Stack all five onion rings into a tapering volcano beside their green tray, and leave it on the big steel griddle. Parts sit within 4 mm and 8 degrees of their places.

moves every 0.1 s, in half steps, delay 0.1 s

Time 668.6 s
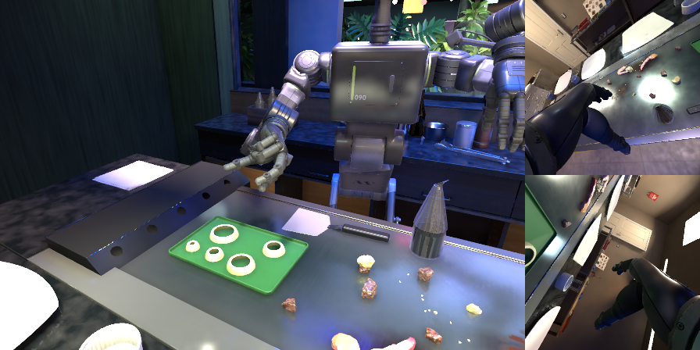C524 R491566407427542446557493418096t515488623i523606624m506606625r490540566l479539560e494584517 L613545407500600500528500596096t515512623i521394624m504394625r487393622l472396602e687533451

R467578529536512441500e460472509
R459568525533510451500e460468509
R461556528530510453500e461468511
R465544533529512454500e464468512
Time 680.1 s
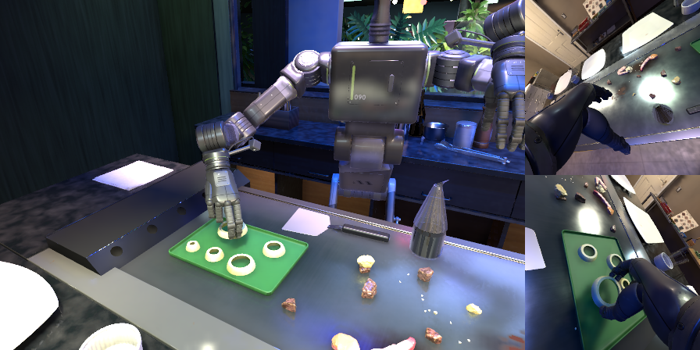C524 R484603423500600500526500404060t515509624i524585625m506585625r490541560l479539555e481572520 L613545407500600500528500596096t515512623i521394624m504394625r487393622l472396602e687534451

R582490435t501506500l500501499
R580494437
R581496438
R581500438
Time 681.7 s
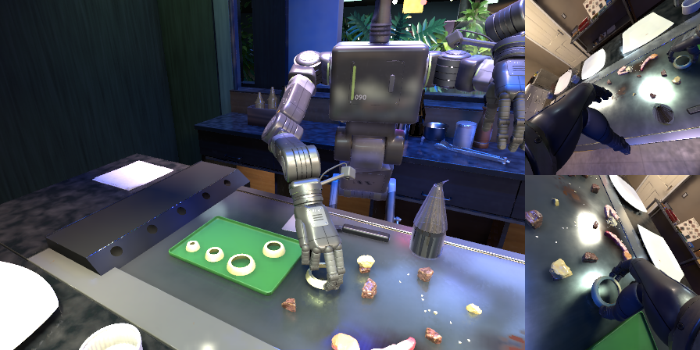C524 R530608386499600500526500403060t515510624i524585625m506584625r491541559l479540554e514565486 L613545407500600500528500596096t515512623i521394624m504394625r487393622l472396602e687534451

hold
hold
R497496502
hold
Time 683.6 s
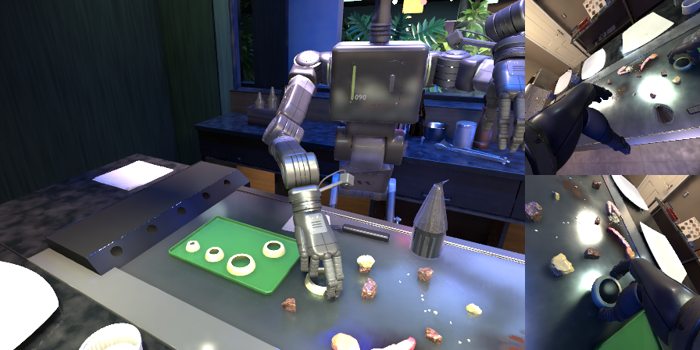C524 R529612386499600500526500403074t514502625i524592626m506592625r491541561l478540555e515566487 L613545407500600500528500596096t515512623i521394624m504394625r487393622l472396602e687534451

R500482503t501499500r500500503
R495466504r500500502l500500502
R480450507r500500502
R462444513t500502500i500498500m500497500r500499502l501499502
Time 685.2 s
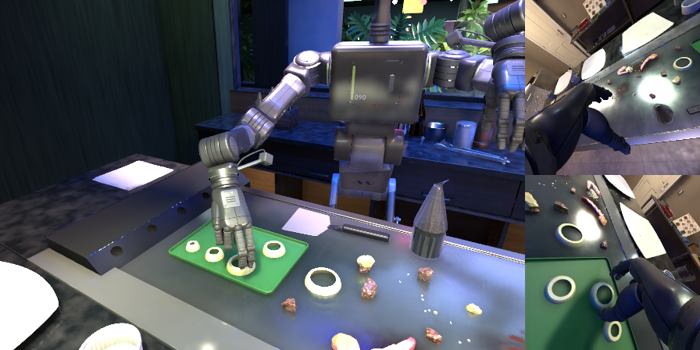C524 R487605400500600500529500404071t515504625i524589626m506590625r490540566l478539560e494564497 L613545407500600500528500596096t515512623i521394624m504394625r487393622l472396602e687534451

R501498502
hold
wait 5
R501508502
R501518502
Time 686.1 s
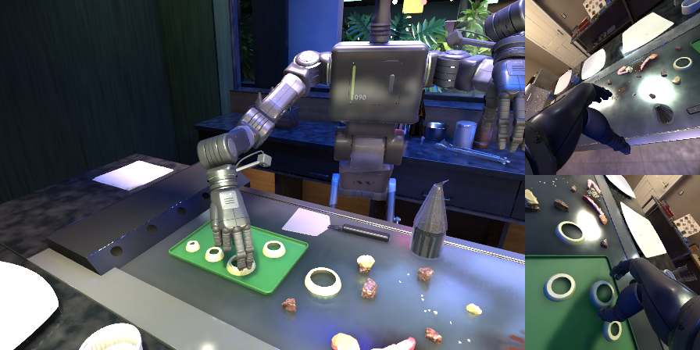C524 R487605399500600500528500404071t515504625i524589626m506590625r490540566l478539560e494564497 L613545407500600500528500596096t515512623i521394624m504394625r487393622l472396602e687534451

R501522502
R501520502t500502500i500498500m500497500
R501514502t500508500i500492500m500492500
R501506502t500511500i500489500m500488500
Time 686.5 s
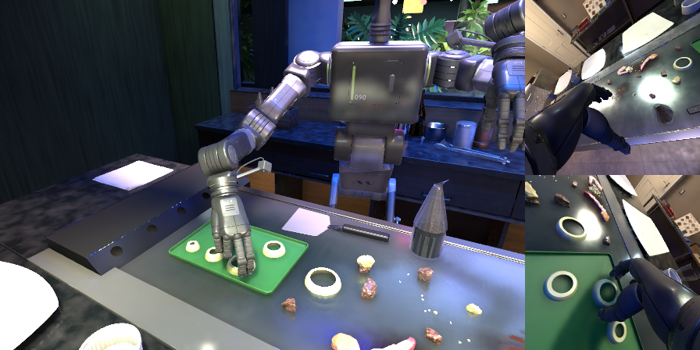C524 R487610399500600500528500404069t515505625i524588626m506588625r490540566l478539560e495565497 L613545407500600500528500596096t515512623i521394624m504394625r487393622l472396602e687534451

R501500502t500511500i500489500m500490500
Rt500503500i500495500m500495500
Rt500501500i500500499m500499500
Rt500505499i500499499m500498499r500500497l501500498
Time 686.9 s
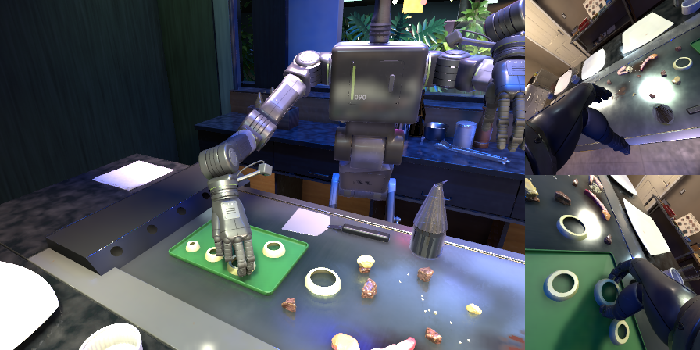C524 R487611399500600500529500404053t515511625i524579625m506579626r490540566l478539560e495565497 L613545407500600500528500596096t515512623i521394624m504394625r487393622l472396602e687534451

R500496503i500499500m500499499
R501484502t500507499i500497500m500497499r500500497l501500497
R507470500m500496499r500500497e492488499
R527462493i499496500r500500497l500500498
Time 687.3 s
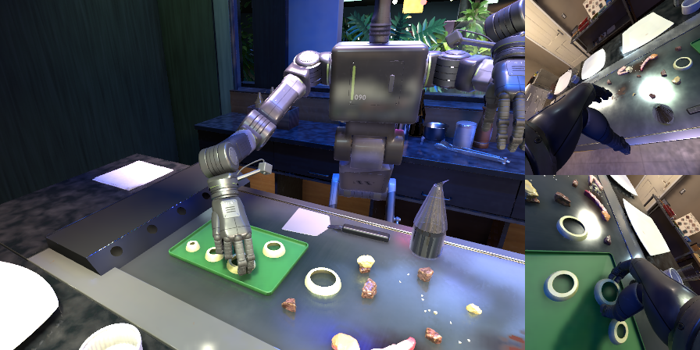C524 R488608399500600500529500404052t515513624i524579625m506580625r490540563l479539557e494564497 L613545407500600500528500596096t515512623i521394624m504394625r487393622l472396602e687534451

R549466486500502500500r500500497l500500498
R573474479
R587484476t501506500i500497500m500496500r500501498l500501498
R593492474500502500500
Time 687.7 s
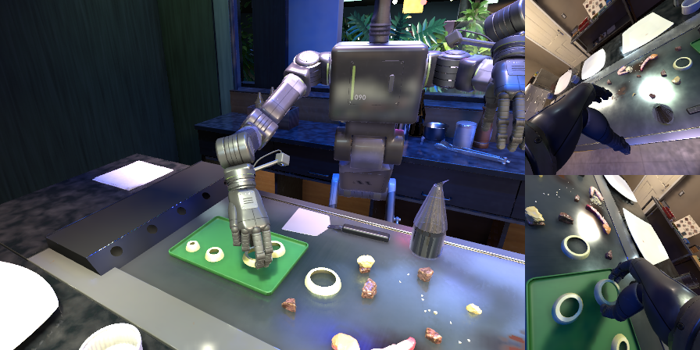C524 R501603395500600500528500404051t515513624i523579625m506579625r490540560l479540555e498564494 L613545407500600500528500596096t515512623i521394624m504394625r487393622l472396602e687534451

R592496473
R589498472
R584500476
R570504481500502500500
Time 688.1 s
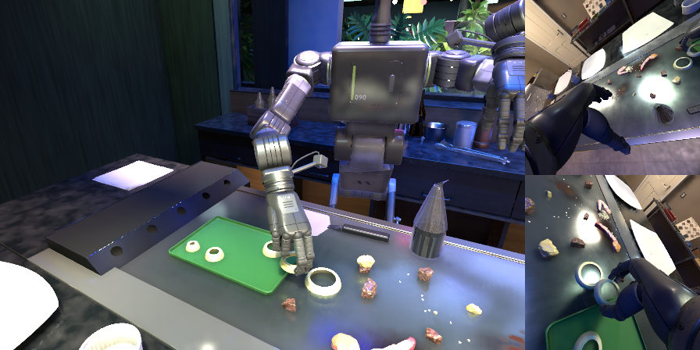C524 R521603389500600500527500404051t516513624i524579626m506579626r490541559l479540554e508565489 L613545407500600500528500596096t515512623i521394624m504394625r487393622l472396602e687534451

R554504486
R537506490
R522504496
R507502500
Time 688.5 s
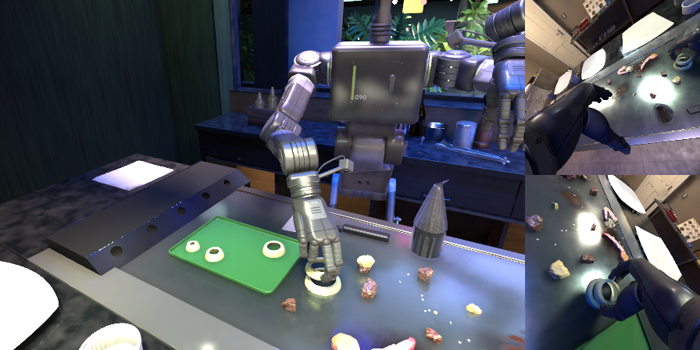C524 R530605386500600501526501403051t516513624i524579626m506579626r490541559l479540554e513564486 L614545407500600500528500596096t515512623i521394624m504394625r487393622l472396602e687534451

hold
R500498503
hold
hold
R498506501
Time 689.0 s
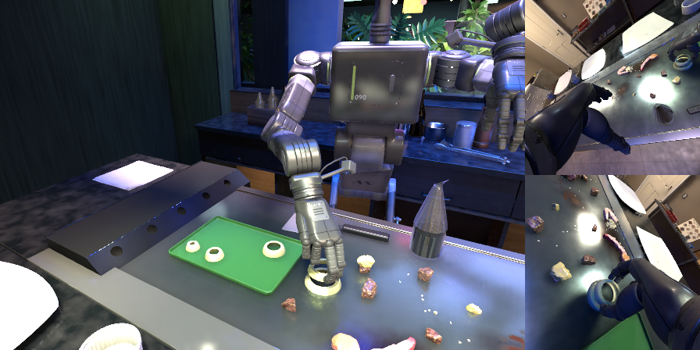C524 R530605386500600501526501403051t516513624i524579626m506579626r490541559l479540554e514564486 L613545407500600500528500596096t515512623i521394624m504394625r487393622l472396602e687534451

R498516501
R500516503
R498512504t499504500i500498500m500498500
Rt500501500i500499500m500499500
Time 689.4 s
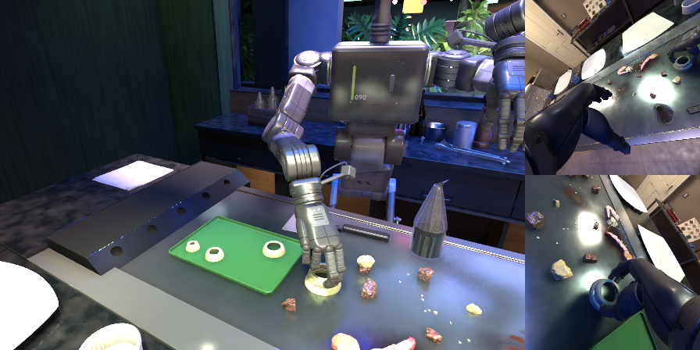C524 R530608386500600501526501403051t515512624i524579626m506579626r490541559l479540554e514565486 L614545407500600500528500596096t515512623i521394624m504394625r487393622l472396602e687534451

R498500501t500499500i500501500m500501500
R498500501i500502500m500501500
Rt500498500i500503500m500502500
Rt500498500i500503500m500503500
Rt500494500i500506500m500507500r500500501l500500501
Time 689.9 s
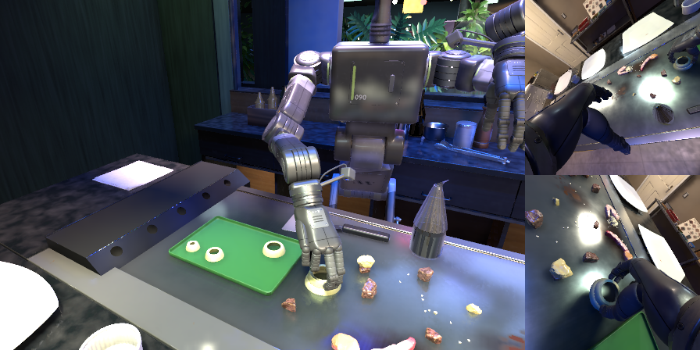C524 R530609386500600500526500403055t515510624i524581626m506581626r490541559l479540554e514565486 L614545407500600500528500596096t515512623i521394624m504394625r487393622l472396602e687534451

Ri500506500m500507500r500500503l500499502
Rt500497500r500500504l500499504
R498496504l501499504
hold
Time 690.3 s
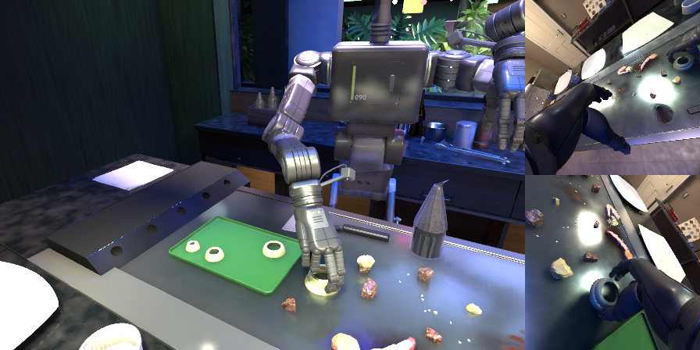C524 R530609386500600501526501403067t515506624i524587626m506588626r490541562l478539557e514565486 L613545407500600500528500596096t515512623i521394624m504394625r487393622l472396602e687534451

Rr500500502l500500502
hold
Rr500500502l500500501
hold
R498488504r500499501
R498472504
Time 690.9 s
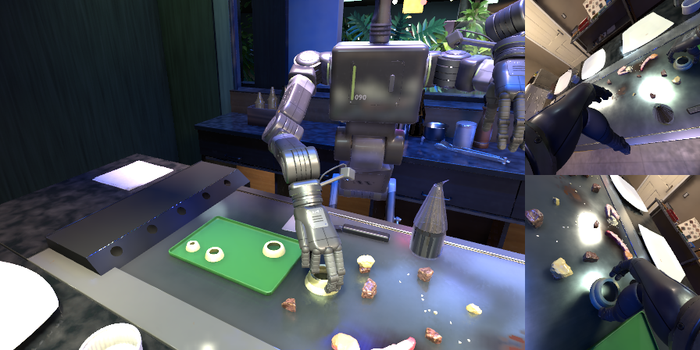C524 R530608386500600501526501403067t515506624i524587626m506588626r490541566l479539559e514565486 L613545407500600500528500596096t515512623i521394624m504394625r487393622l472396602e687534451

R488458514
R474454532500502500500
R454466553t500502500m500499500
R439480569t500506500i500498500m500497499r500500499l500500499e431524555
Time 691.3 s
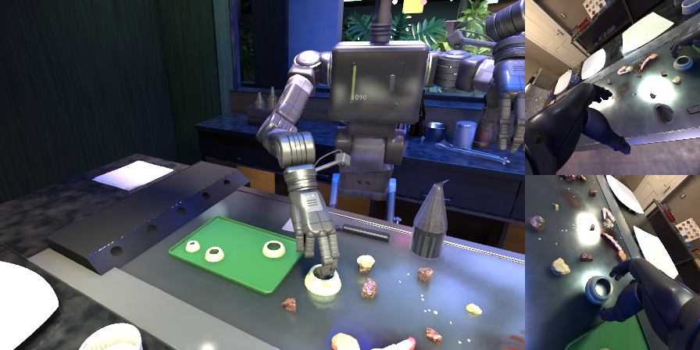C524 R525600392499600500525500403067t515506624i524587626m506588626r490540566l479539559e507567490 L614545407500600500528500596096t515512623i521394624m504394625r487393622l472396602e687534451

R431496578t500502500m500498500r499500500l501500500
R431504578t500503500m500498500
R439512569t500499500i500499500r500500501l500500501
R451518555
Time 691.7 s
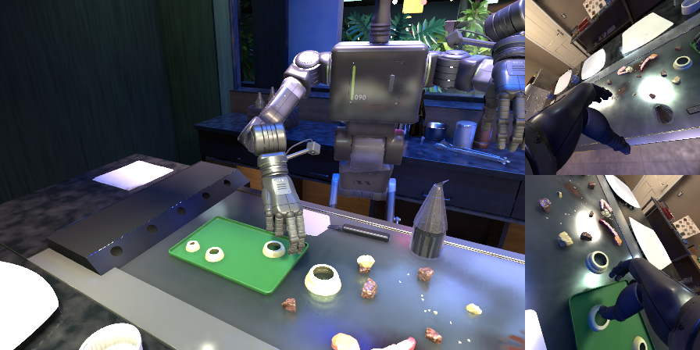C524 R510601407499600500525500403061t515509624i524585626m506585625r490540566l479539560e493573505 L613545407500600500528500596096t515512623i521394624m504394625r487393622l472396602e687534451

R467520539
R480518524500502500500
R491510511
R496504505
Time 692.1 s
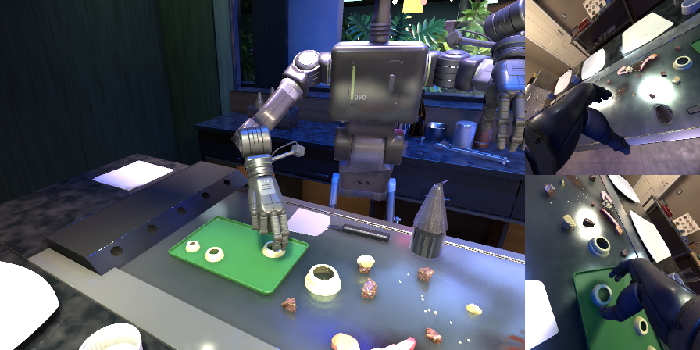C524 R505605413500600500524500403061t515509624i524585626m506585625r490540566l478539560e490575511 L613545407500600500528500596096t515512623i521394624m504394625r487393622l472396602e687534451

hold
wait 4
R500498500
hold
hold
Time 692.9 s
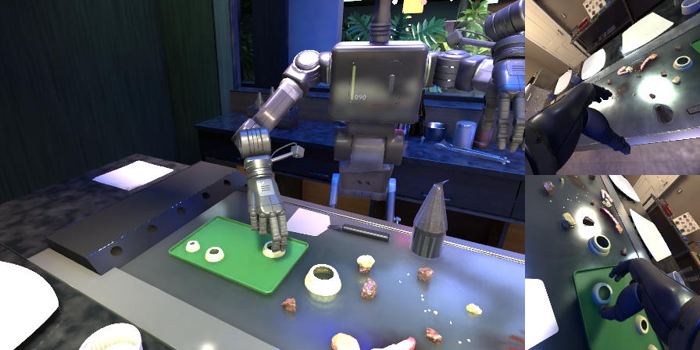C524 R505605413500600500524500403061t515509624i524585626m506585625r490540566l478539560e490575511 L613545407500600500528500596096t515512623i521394624m504394625r487393622l472396602e687534451

R501498502
hold
R501500502
R501508502
R498518501
R498522501
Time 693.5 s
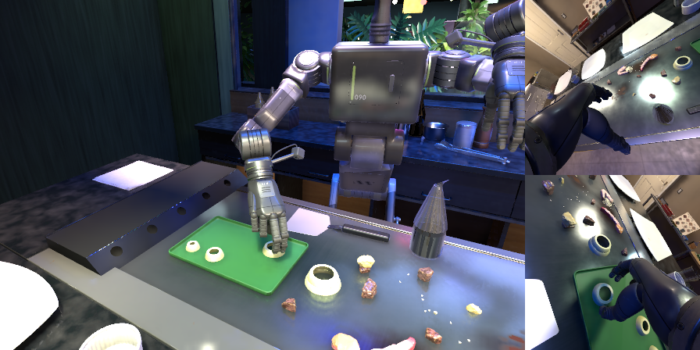C524 R505607412500600500524500403061t515509624i524585626m506585625r490540566l478539560e490576511 L613545407500600500528500596096t515512623i521394624m504394625r487393622l472396602e687534451

R500522503t500503500i500498500m500497500
R501514502t500508500i500492500m500491500
R501508502t500512500i500488500m500488500
Rt500511500i500489500m500493500
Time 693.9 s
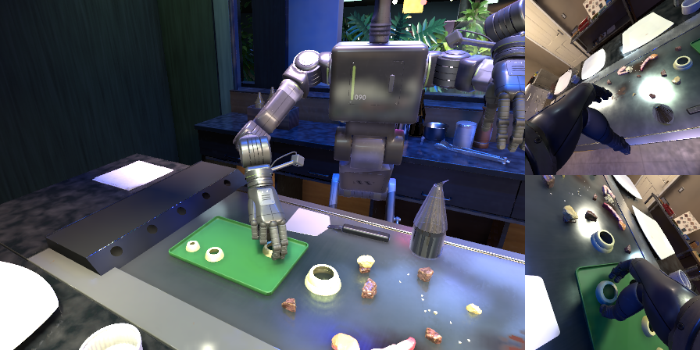C524 R505611412500600500524500403047t515515624i524578626m506577626r490540566l478539560e491577511 L613545407500600500528500596096t515512623i521394624m504394625r487393622l472396602e687534451

Rt500504499i500499499m500498499r500500499l500500499
Rt500505499i500500499m500498499r500500497l501500497
Rt500506499i499498499m500496499
R498496501r500500497l501500497
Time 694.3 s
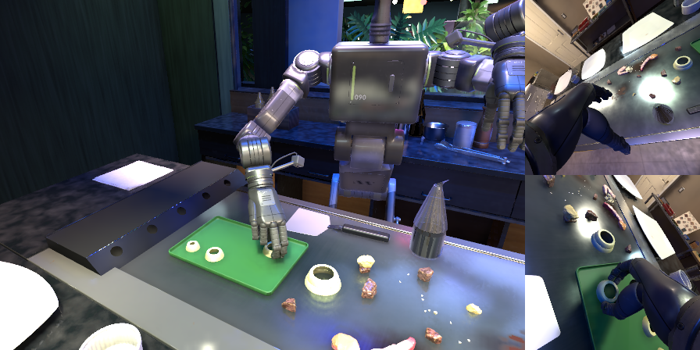C524 R505611413500600500524500403043t515518624i524576625m506576625r490540564l479539558e491577511 L613545407500600500528500596096t515512623i521394624m504394625r487393622l472396602e687534451

R501480502r500500497l500500498
R503464498r500500497l500500498
R515452484i500498500r500501498l500501498
R531450468500498500500
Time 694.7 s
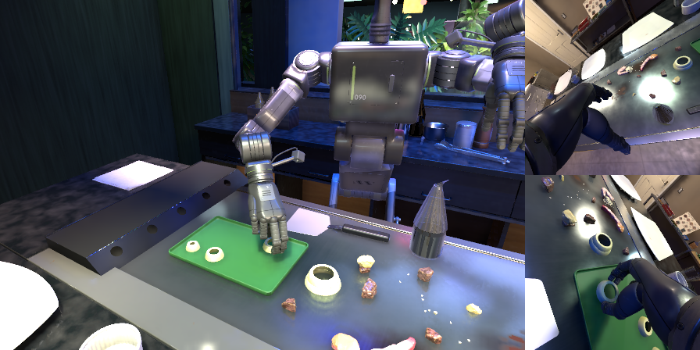C524 R507605411500600500524500403042t515518624i523576625m506575625r490540561l479540555e491575509 L613545407500600500528500596096t515512623i521394624m504394625r487393622l472396602e687534451

R551462448
R562476432r499501499l500501499
R570488427
R565496430
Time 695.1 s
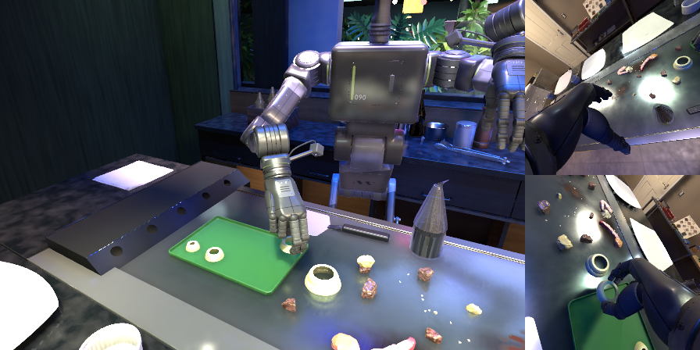C524 R519600398500600501525501403042t515518624i524575625m506575625r490541560l478541554e501569495 L613545407500600500528500596096t515512623i521394624m504394625r487393622l472396602e687534451

R556502442
R543504457
R529506472497498500500
R515504484
